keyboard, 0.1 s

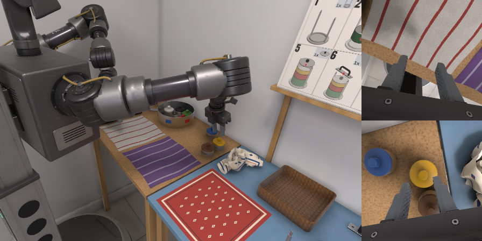R 198 522 835, 20 97 16, 62 0 -78, 36. L -279 510 894, 5 100 7, 80 0 -60, 46. Base. Camera 1418, 2 49 87, 100 -5 0

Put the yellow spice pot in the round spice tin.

-
